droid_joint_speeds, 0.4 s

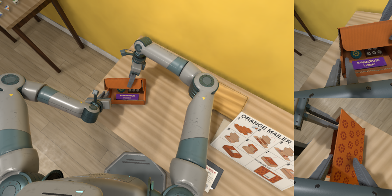R joints 83 19 -87 75 108 -81 -35, 632 3 164, -27 34 -90, 96 3 -28, 66. L joints 85 34 -118 136 23 -90 116, 561 149 120, 70 2 -71, 3 -100 0, 14. Torso joints 751. Base. Camera 182 -162 1042, 37 6 -93, 7 -100 -4

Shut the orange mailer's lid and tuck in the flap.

[0.03, 0.23, -0.20, 0.77, -0.69, 0.52, 0.51, 0.49, 0.37, 0.52, 0.05, -0.03, 0.83, 0.60, -0.61, 0.93, -0.002, 0.000, 0.000, 0.000]
